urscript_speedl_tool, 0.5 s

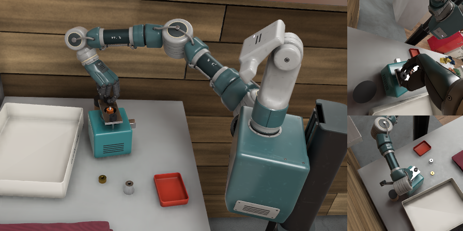R -144 784 1133, 1 100 -1, 89 -1 -46, 18, tips 13 28 124, 24 61 125, 6 61 125, -10 41 57, -21 41 52. Base. Camera 953, 6 59 80, 99 -11 0

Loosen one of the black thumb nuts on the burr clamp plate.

speedl(in_tool([0.006, 0.000, 0.000, 0.01, -0.01, -1.93]), a=5)
rq_move(247)
set_thumb([0.001, -0.005, 0.003])
set_index([0.001, 0.006, 0.003])
set_middle([0.000, 0.005, 0.003])
set_ring([0.001, 0.002, -0.002])
set_little([0.000, 0.000, 0.000])
set_base([0.000, 0.000, 0.000])
